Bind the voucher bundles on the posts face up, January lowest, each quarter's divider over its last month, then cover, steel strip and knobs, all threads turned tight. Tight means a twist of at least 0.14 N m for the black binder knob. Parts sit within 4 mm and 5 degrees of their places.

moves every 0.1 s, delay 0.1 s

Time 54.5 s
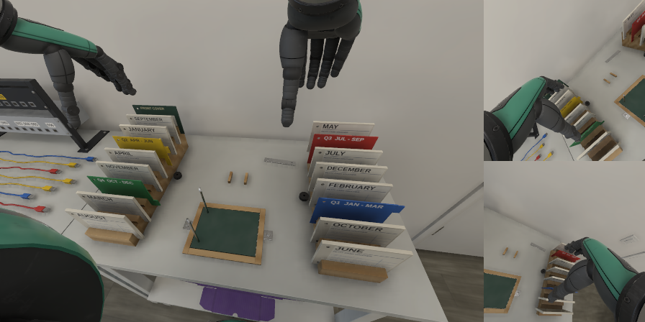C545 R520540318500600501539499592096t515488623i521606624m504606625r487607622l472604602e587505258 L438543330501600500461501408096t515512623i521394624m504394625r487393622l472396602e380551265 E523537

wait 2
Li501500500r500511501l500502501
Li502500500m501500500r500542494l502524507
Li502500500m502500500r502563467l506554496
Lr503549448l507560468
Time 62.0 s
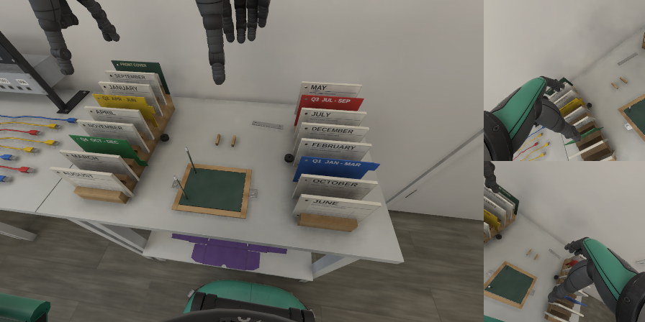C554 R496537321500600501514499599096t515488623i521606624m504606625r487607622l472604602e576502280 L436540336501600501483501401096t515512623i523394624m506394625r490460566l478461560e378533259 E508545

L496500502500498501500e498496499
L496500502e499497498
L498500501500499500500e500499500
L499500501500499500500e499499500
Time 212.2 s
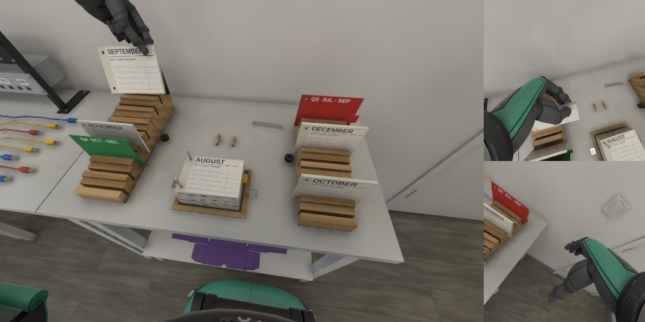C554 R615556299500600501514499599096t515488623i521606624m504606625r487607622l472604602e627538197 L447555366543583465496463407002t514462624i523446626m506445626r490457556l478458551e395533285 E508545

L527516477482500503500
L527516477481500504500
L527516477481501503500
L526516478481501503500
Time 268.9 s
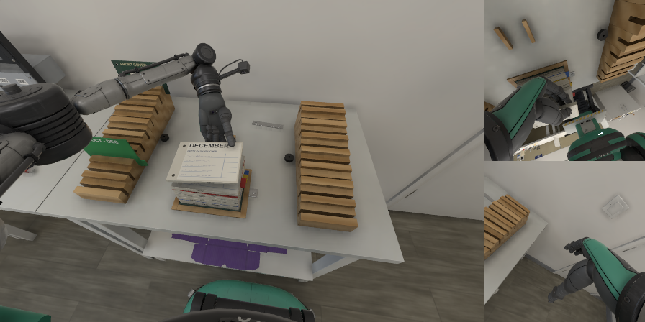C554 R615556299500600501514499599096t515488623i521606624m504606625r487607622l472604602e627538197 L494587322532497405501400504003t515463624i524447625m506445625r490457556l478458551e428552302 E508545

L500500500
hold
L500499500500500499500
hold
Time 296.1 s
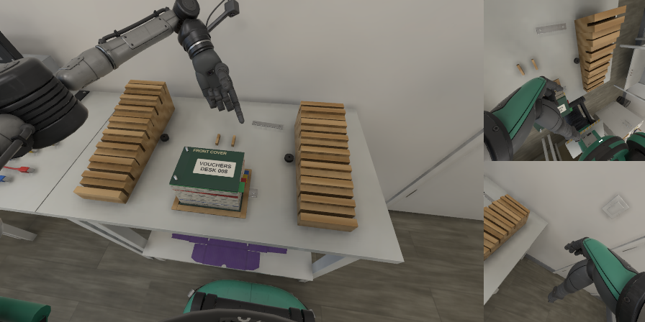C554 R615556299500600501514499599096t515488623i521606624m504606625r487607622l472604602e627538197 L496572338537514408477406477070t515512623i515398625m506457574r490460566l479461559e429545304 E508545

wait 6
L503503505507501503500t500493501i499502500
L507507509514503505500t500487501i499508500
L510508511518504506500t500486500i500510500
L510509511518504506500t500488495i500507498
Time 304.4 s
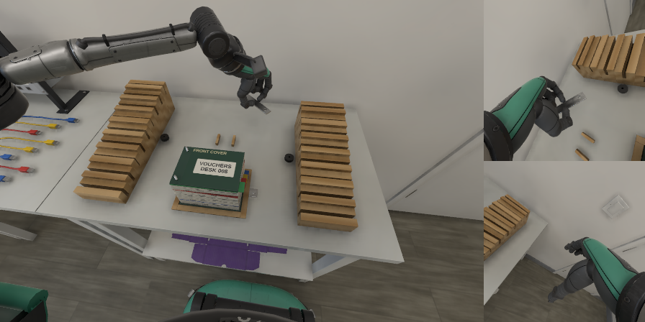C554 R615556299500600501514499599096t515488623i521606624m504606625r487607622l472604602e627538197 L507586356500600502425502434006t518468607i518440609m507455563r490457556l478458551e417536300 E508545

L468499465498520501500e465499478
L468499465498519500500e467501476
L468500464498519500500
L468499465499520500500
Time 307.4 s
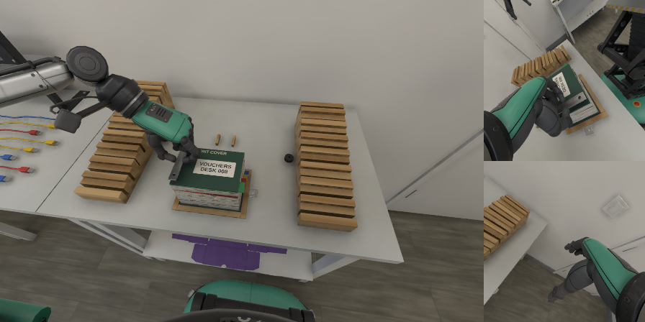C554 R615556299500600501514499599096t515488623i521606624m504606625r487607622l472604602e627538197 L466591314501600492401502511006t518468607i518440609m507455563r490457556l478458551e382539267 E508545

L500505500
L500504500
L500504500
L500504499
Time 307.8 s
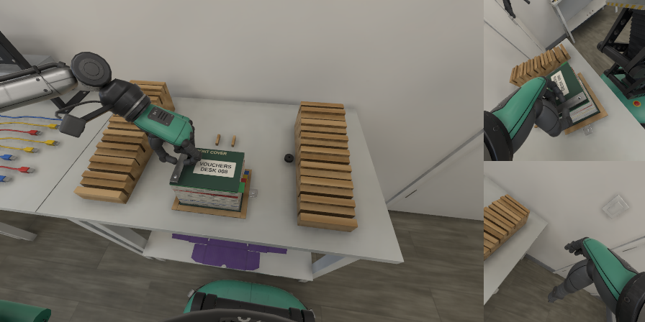C554 R615556299500600501514499599096t515488623i521606624m504606625r487607622l472604602e627538197 L466593314501600492401502511006t518468607i518440609m507455563r490457556l478458551e382540267 E508545

L500505499
L500505500
hold
L500499500
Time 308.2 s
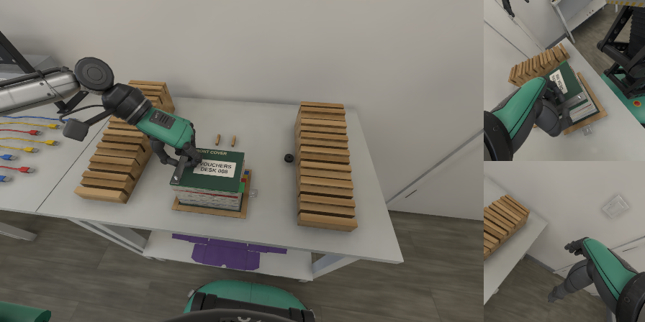C554 R615556299500600501514499599096t515488623i521606624m504606625r487607622l472604602e627538197 L466595314501600492401502511006t518468607i518440608m507455563r490457556l478458551e382540267 E508545

hold
hold
hold
hold
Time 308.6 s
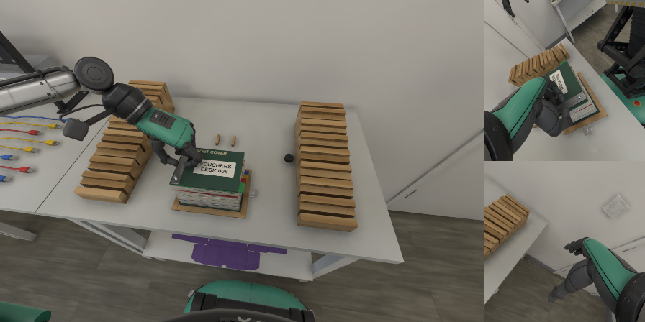C554 R615556299500600501514499599096t515488623i521606624m504606625r487607622l472604602e627538196 L466595314501600492401502511006t518468607i518440609m507455563r490457556l478458551e382540267 E508545

hold
L500500500t500497498i501505497
Lt500499500i500501500
Lt500501500i500499500
Lt500502500i500498500
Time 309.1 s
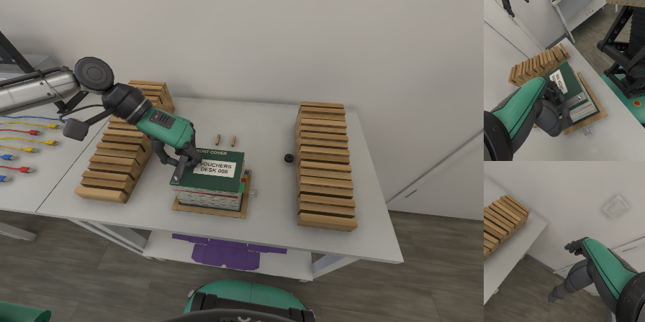C554 R615556299500600501514499599096t515488623i521606624m504606625r487607622l472604602e627538197 L466595314501600492401502511006t518468607i518440609m507455563r490457556l478458551e382540267 E508545

Lt500503500i500497500
Lt500507501i499492500m500501505r500502503l500500502
Lt499506499i498492499m500501506r500502507l501502505
Lm500500506l501503504
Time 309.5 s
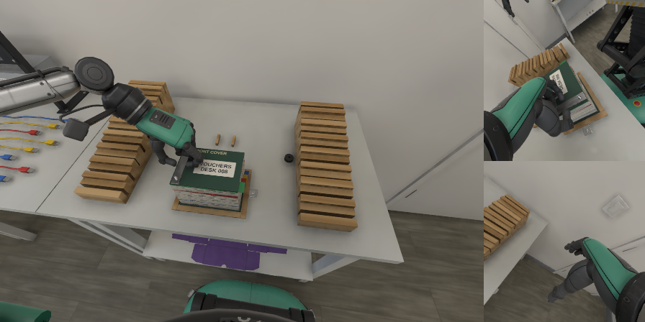C554 R615556299500600501514499599096t515488623i521606624m504606625r487607622l472604602e627538197 L466595314501600492401502511015t518474607i518434608m507456566r490459558l478458552e382540267 E508545

Lt499501499m500500506r500500503l501502504
Lm500501505r500500502l500500503
Lr500500502
Lr500500502l500500502
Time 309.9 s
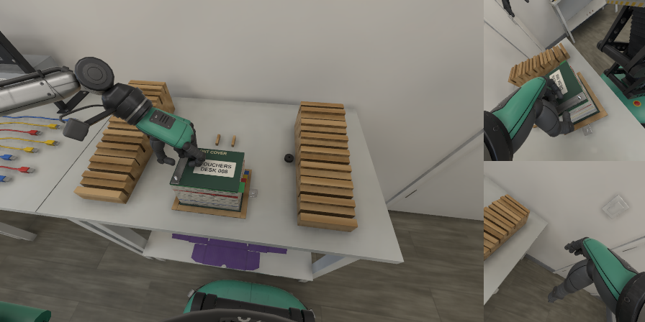C554 R615556299500600501514499599096t515488623i521606624m504606625r487607622l472604602e627538197 L466595314501600492401502511018t517476606i517430608m507456573r490459563l479460558e382540267 E508545

L500497500r500500502
L500492500m500500501
L500483500
L500474500
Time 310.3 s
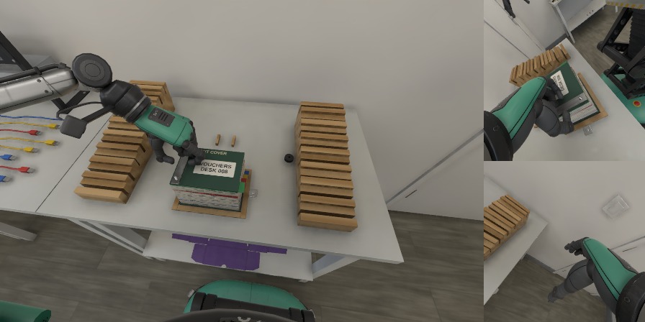C554 R615556299500600501514499599096t515488623i521606624m504606625r487607622l472604602e627538197 L466593314501600492401502511018t517476606i517430608m507457574r490460566l478461559e382540267 E508545

L500470500
L500472500
L500480500
L500490500
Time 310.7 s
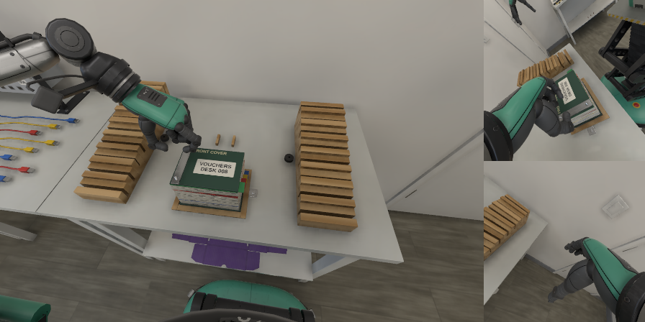C554 R615556299500600501514499599096t515488623i521606624m504606625r487607622l472604602e627538197 L466581314501600492401502511018t517476606i517430608m507457574r490460566l478461559e382538267 E508545

hold
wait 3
Lt500500501i500500502
Lt501504508i500493510m499499510
Lt501516516i501480516m498488531
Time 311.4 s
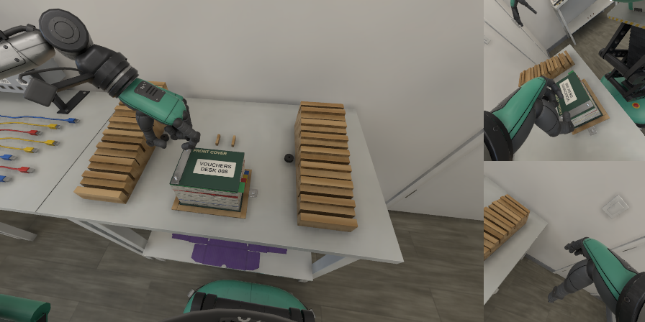C554 R615556299500600501514499599096t515488623i521606624m504606625r487607622l472604602e627538197 L466580314501600492401502511019t517476607i517429609m506457575r490460566l478461559e382537267 E508545

Lt500528516i503470513m499460546
Lt500529508i505475505m500448537
Lt498518501i506487500m502458518
Lt498509498i504496499m502475502
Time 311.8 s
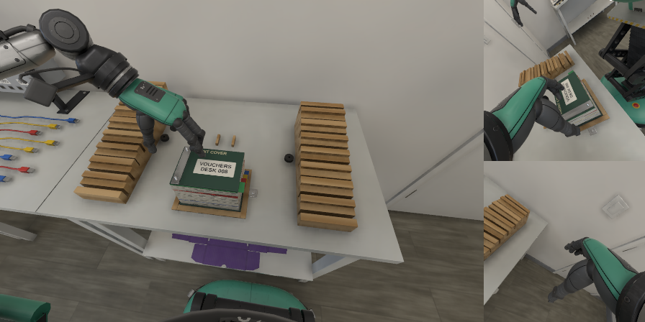C554 R615556299500600501514499599096t515488623i521606624m504606625r487607622l472604602e627538197 L466580314501600492401502511088t517507625i521396625m505412625r490460566l478461559e382537267 E508545

Lt498503499m501487499
hold
L497500504500504500500t499494501i501504500m500505499
L491502514500510501500t500488501i501509500m500511500
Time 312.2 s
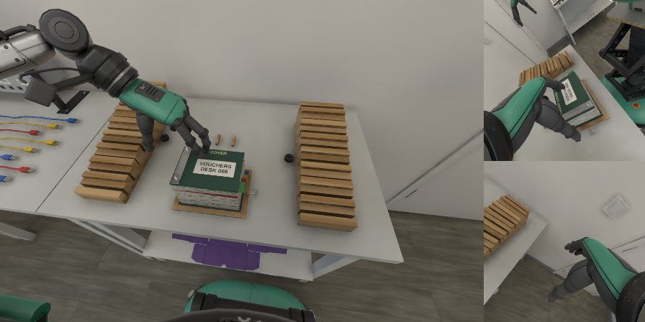C554 R615556299500600501514499599096t515488623i521606624m504606625r487607622l472604602e627538197 L466580314501600492401502512096t515512623i523398625m507395626r490460566l478461559e382537267 E508545

L487504521500516502500t500488501i500508500m500512500
L485504524500518503500t500488500i500506498m500512500
L485504524500519503500t500488500i500508499m500512500
L485504524500518503500t500488500i500510500m500512500e517499523
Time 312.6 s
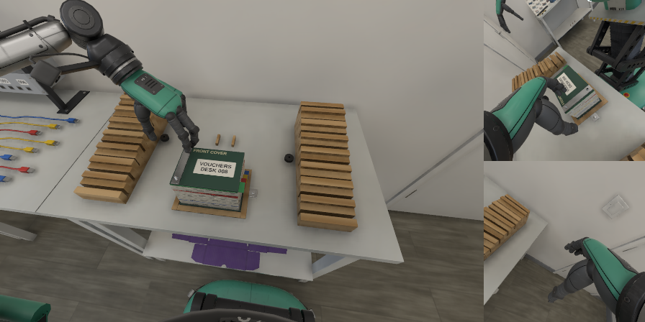C554 R615556299500600501514499599096t515488623i521606624m504606625r487607622l472604602e627538196 L461581323497600492406499533071t515496624i524409625m506411625r490460566l478461559e386539274 E508545

L485504524501518503500t500488500i500512500m500512500
L485504524501518503500t500490500i500512500m500512500
L485504523501518503500t500491500i500511500m500505500
L485504523502518503500t500498500i500505500m500504500
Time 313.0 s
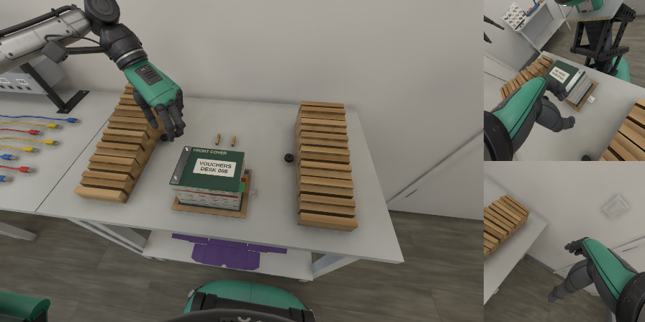C554 R615556299500600501514499599096t515488623i521606624m504606625r487607622l472604602e627538197 L454583333491599494418496557042t515482625i524424625m506426625r490460566l478461559e394539283 E508545

L485504523502519503500t500497500i500503500
L485504523502519503500i500502499m500503499
L485503523502518503500t500499500i500501500m500501500
L485503523502518503500t500499500
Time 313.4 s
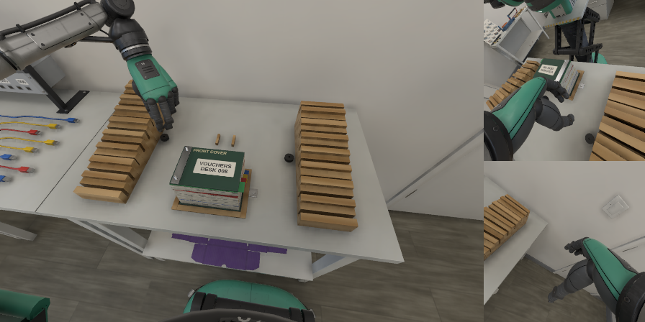C554 R615556299500600501514499599096t515488623i521606624m504606625r487607622l472604602e627538197 L447585342487599500436492577034t515478625i524429625m506429625r490460566l478461559e402539291 E508545

L485505523502518503500
L485507522502518502500e520494512
L486510520503518502500e518492511
L488515517503519502500e516494508
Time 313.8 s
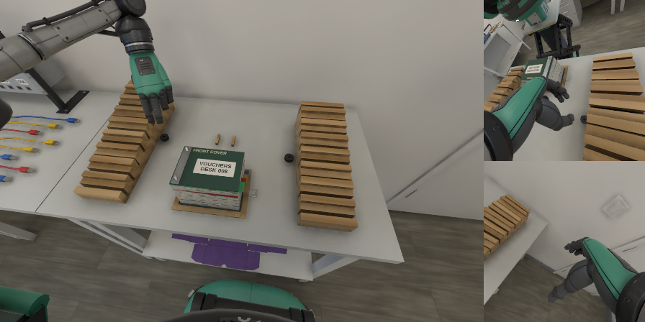C554 R615556299500600501514499599096t515488623i521606624m504606625r487607622l472604602e627538196 L441588352485599506458488590034t515478625i524429625m506429625r490460566l478461559e411538297 E508545

L491521512503519502500
L494525507503518502500
L497526502503517502500
L499523500502515501500
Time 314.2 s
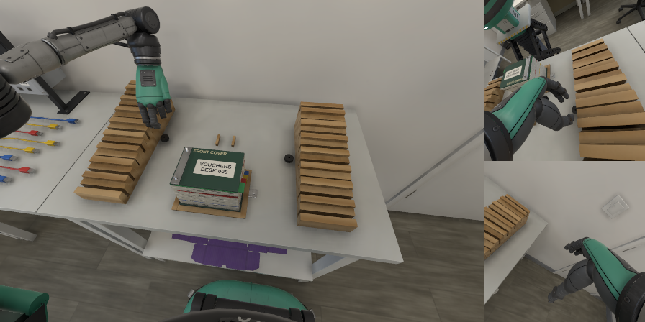C554 R615556299500600501514499599096t515488623i521606624m504606625r487607622l472604602e626538197 L438597357485598514483484597034t515478625i524429625m506429625r490460566l478461559e416538299 E508545

L500517499501511500500
L500509500501506500500
L500502500
hold
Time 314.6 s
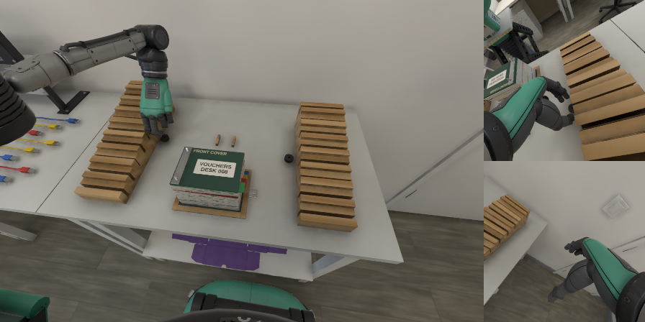C554 R615556299500600501514499599096t515488623i521606624m504606625r487607622l472604602e627538197 L438603357487598518497482598034t515478625i524429625m506429625r490460566l478461559e416541299 E508545

hold
hold
L502516499
L503531499
L503533499
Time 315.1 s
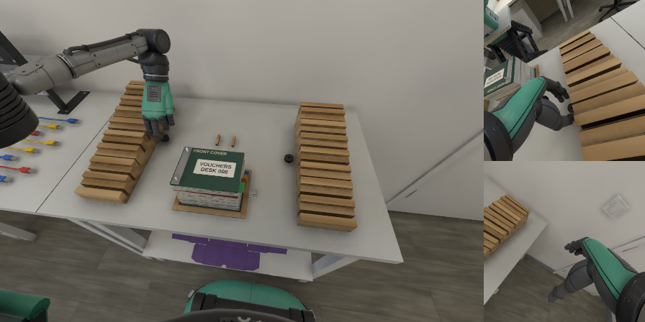C554 R615556299500600501514499599096t515488623i521606624m504606625r487607622l472604602e627538197 L438608357486598518497482598034t515478625i524429625m506429625r490460566l478461559e416542299 E508545

L501523500
L500512499
hold
L500501500
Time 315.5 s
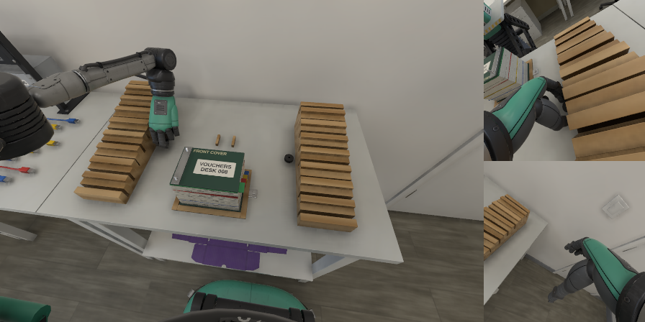C554 R615556299500600501514499599096t515488623i521606624m504606625r487607622l472604602e626538197 L439615357486598517497482598033t515478625i524429625m507430625r490460566l478461559e418546300 E508545

Lt500497500i500503500m500501501
Lt500495500i500505500m500504501
Lt500495500i500505500
Lt500495500i500506500m500504500
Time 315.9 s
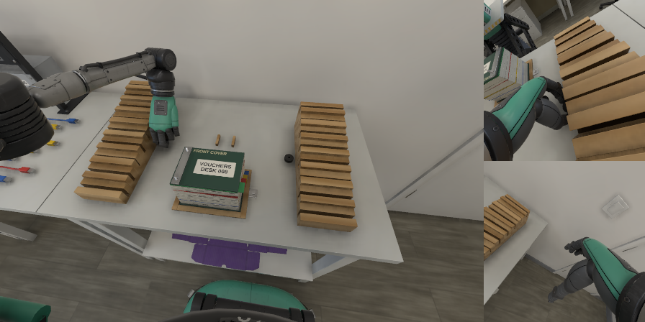C554 R615556299500600501514499599096t515488623i521606624m504606625r487607622l472604602e626538197 L439616357486598517497482598026t515474625i524433626m506433625r490460566l478461559e418546300 E508545

Lt500495500i500506500m500505500
Lt500500499i500501500
Lt500498499i500502499m500499500
Lt501490497i499505498m500502499r500500499
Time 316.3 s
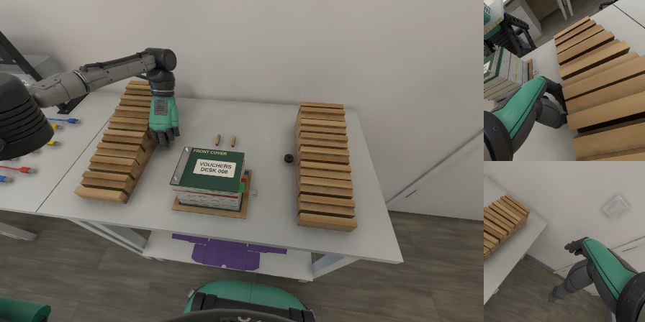C554 R615556299500600501514499599096t515488623i521606624m504606625r487607622l472604602e627538197 L439616357486598518497482598022t515473625i524436626m507438625r490460566l478461559e418546300 E508545

Lt502482496i499509498m499505498r500500497l501500497
Lt502478494i498511497m499508497
Lt502480494r500500497
Li498512496m500509496r500500497l501500498
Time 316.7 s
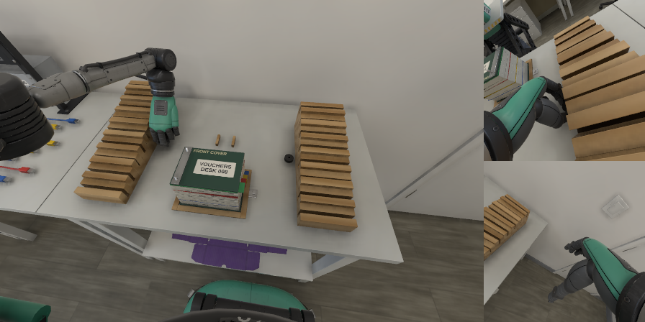C554 R615556299500600501514499599096t515488623i521606624m504606625r487607622l472604602e627538197 L439616357486597518497482598018t515470624i524436626m506438625r490460563l479461557e418546300 E508545

L500501500l501500498
Lr500500497l500500498
hold
Lm500508497r500499497l500500498
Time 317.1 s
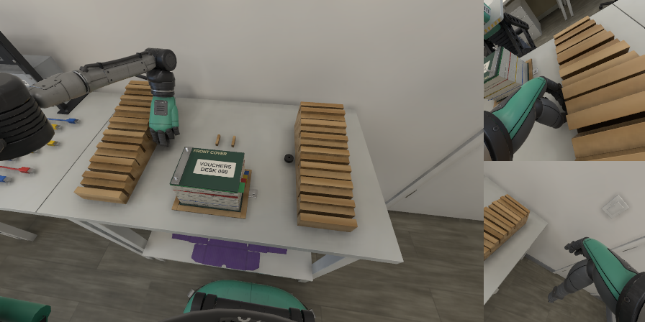C554 R615556299500600501514499599096t515488623i521606624m504606625r487607622l472604602e626538197 L439616357486597518497482598018t515470624i524437625m506438624r490460560l479461554e418546300 E508545

L500497500500499500500
L500480500500495500500e495488499
L500460500500490500500r500499498l500499499
L500449500501485500500
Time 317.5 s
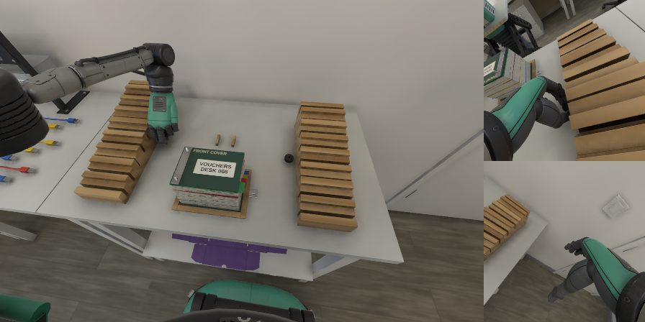C554 R615556299500600501514499599096t515488623i521606624m504606625r487607622l472604602e627538196 L439610357486597517492482598018t515470624i524437626m506438625r490459557l479460552e417544299 E508545

L501449500500482500500
L500450501500481500500r500498499l500499499
L501450501500481500500e497481499
L503451498500481500500e495476496
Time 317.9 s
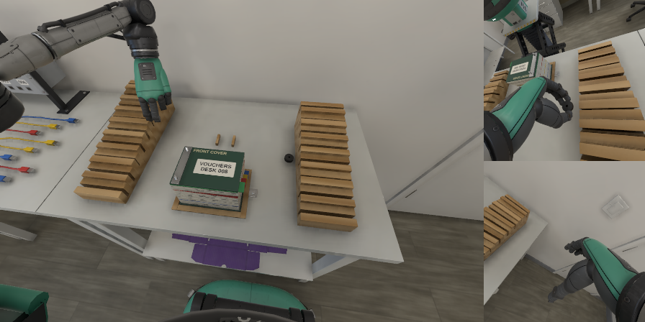C554 R615556299500600501514499599096t515488623i521606624m504606625r487607622l472604602e627538197 L439589357482597513468481593018t515470624i524437626m506438625r490457556l478459551e414537299 E508545

L506454492500481500500e492477495
L516465482500482500500e486484491
L525479472500482500500e481493489
L531491466500481500500e477499485
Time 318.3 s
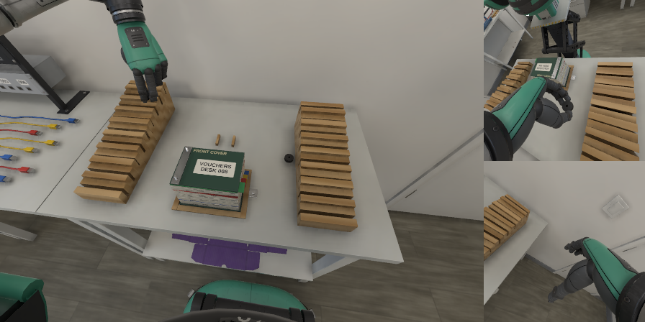C554 R615556299500600501514499599096t515488623i521606624m504606625r487607622l472604602e627538197 L444572352479597508444481581018t515470624i524437626m506438625r490457556l478459551e411529297 E508545

L532497464500481500500e478501485
L533500463500481499500e481503487
L534502463500481499500e483502487
L533506463500481499500e485505488
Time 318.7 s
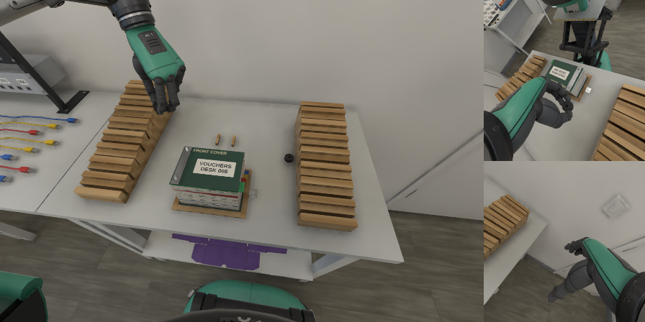C554 R615556299500600501514499599096t515488623i521606624m504606625r487607622l472604602e627538197 L457570336477597503425481563018t515470624i524437626m506438625r490457556l478459551e402528291 E508545

L530511466500482499500
L520521477500483499500
L510527489499486499500
L503521497499492499500
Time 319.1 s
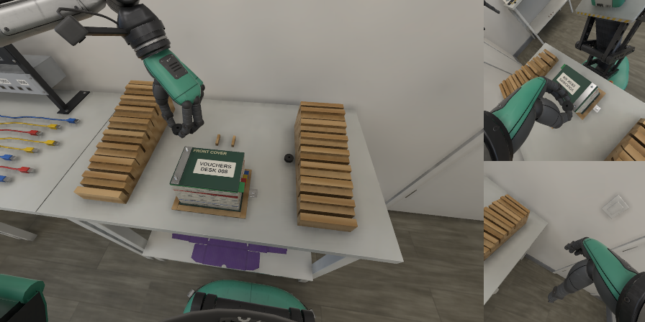C554 R615556299500600501514499599096t515488623i521606624m504606625r487607622l472604602e626538197 L467577325478597497411481542018t515470624i524437626m506438625r490457556l478459551e396531286 E508545

Lt504481494
hold
hold
hold
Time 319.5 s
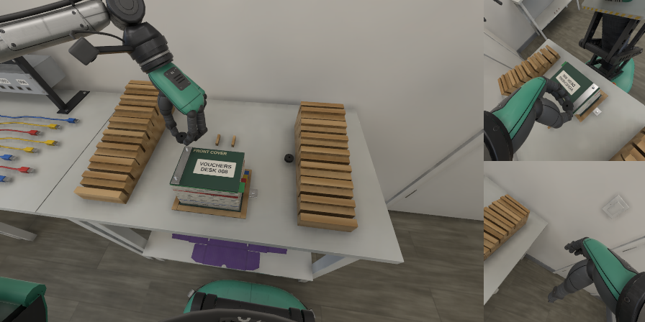C554 R615556299500600501514499599096t515488623i521606624m504606625r487607622l472604602e627538197 L468580324478598495409482538018t516470624i524437626m506438625r490457556l478459551e395532285 E508545

L500500500
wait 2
L500503500
L501507500
L501509500
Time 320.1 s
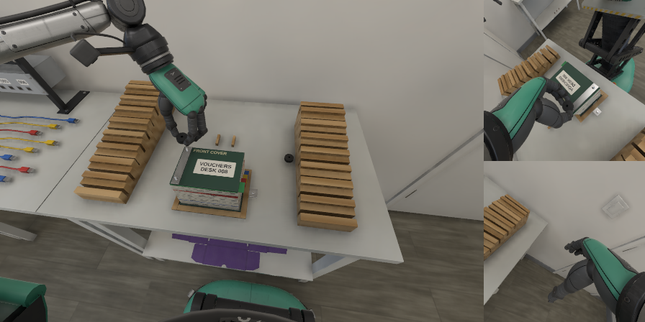C554 R615556299500600501514499599096t515488623i521606624m504606625r487607622l472604602e627538197 L468581325479598495409482538018t516470624i524437626m506438625r490457556l478459551e395533285 E508545

L501508500
L500507500
L500506500
hold
